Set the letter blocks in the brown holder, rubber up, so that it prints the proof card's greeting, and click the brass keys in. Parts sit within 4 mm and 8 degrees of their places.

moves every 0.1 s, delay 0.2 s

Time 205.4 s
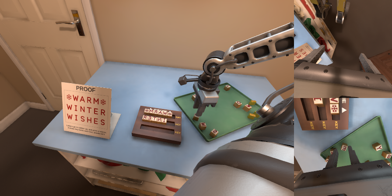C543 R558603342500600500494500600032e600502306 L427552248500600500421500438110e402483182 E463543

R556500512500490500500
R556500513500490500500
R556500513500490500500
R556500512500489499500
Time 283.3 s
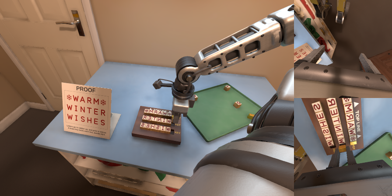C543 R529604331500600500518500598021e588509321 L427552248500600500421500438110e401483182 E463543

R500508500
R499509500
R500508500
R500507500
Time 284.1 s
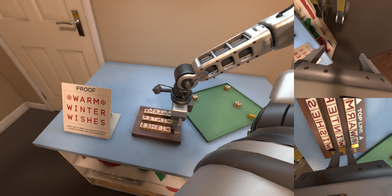C543 R528610331500600500518500598021e586511324 L427552248500600500421500438110e401483182 E463543

R500505500
R500504500
R500503500
R500504500
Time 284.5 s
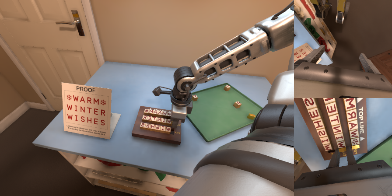C543 R529612331500600500518500598021e585512325 L427552248500600500421500438110e401483182 E463543

hold
hold
R500501500
R500499500
R500498500
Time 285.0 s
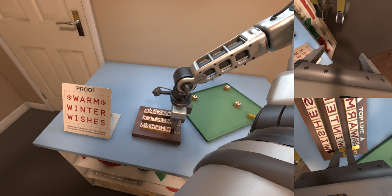C543 R528612331500600500518500598021e585512325 L427552248500600500421500438110e401483182 E463543

hold
hold
R500500500
hold
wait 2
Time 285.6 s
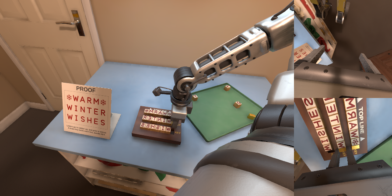C543 R529612331500600500518500598021e585512324 L427552248500600500421500438110e401483182 E463543

R500500500500500500514
R500500500500500500507
hold
hold
R500499500
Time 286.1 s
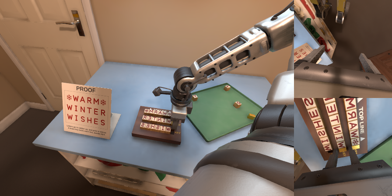C543 R529612331500600500518500598028e585512325 L427552248500600500421500438110e401483182 E463543

R500496500
R500493499
R500488500
R501483500500499500504
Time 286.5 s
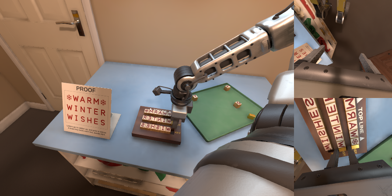C543 R529610331500600500518500598028e586512324 L427552248500600500421500438110e401483182 E463543

R509485501500496500500
R519491503500492500500
R529496504500488500500e512481480
R537499505500484499500e503466480
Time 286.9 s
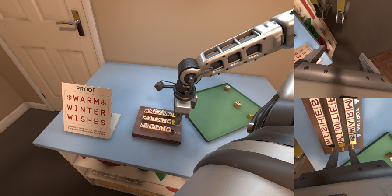C543 R533604332499600500512500599032e592510318 L427552248500600500421500438110e402483182 E463543

R543499506500482499500e501465479
R552500508500479500500
R561500509500475500500
R565500509500473499500
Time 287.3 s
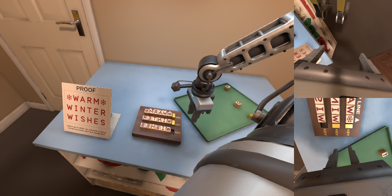C543 R551604335499600500485500599032e594496309 L427552248500600500421500438110e402483182 E463543

R565500509500472499500
R565501509500472499500
R565501508500471499500
R565500508499471499500
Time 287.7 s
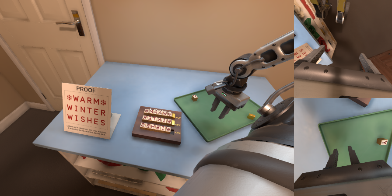C543 R579604339499600501448499585032e599493298 L427552248500600500421500438110e401483182 E463543

R564500509499472499500
R559502508500475500500
R550504507500478500500
R535505505500484499500
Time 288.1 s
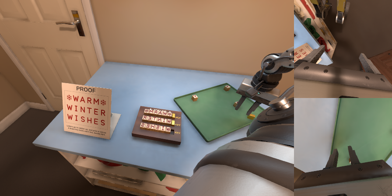C543 R606604343499600500419499558032e606500291 L427552248500600500421500438110e401483182 E463543

R520505503500490499500
R508504501
R502502500
R500501500
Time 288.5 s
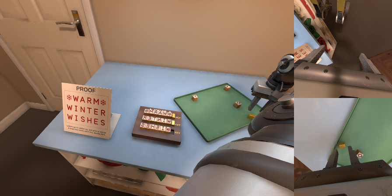C543 R616606344499600500410499544032e609504290 L427552248500600500421500438110e401483182 E463543

hold
hold
R500504501
R500508501500501500500
R500511501
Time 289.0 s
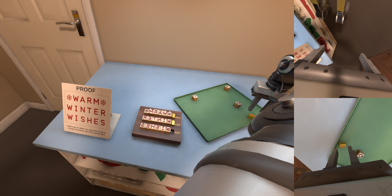C543 R616607345500600500410500544032e609505291 L427552248500600500421500438110e401483182 E463543

R500511500
R500511500
R500510500
R500507500
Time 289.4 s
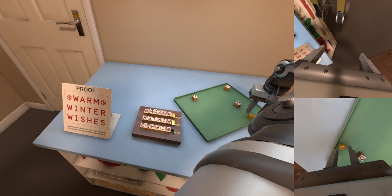C543 R616612345500600500411500545032e609507293 L427552248500600500421500438110e401483182 E463543

R500504500
hold
hold
R500500500500500500480
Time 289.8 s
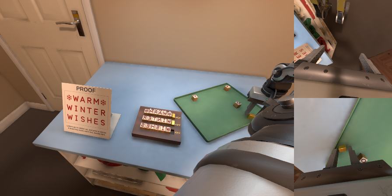C543 R616614345500600500411500545032e609508294 L427552248500600500421500438110e401483182 E463543

hold
hold
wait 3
R500496500
R500491500
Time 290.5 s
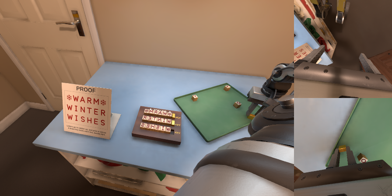C543 R616614345500600500411500545021e609508294 L427552248500600500421500438110e401483182 E463543

R500484500
R499478500
R496477499500502500500
R490479498500504500500
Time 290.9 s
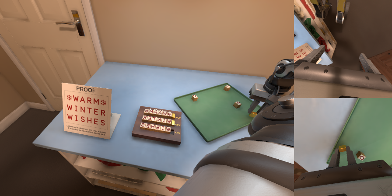C543 R616608345500600500411500545021e609505291 L427552248500600500421500438110e401483182 E463543

R476486494500510500500
R462493490500516500500
R450498488500520500500
R443499487500523500500
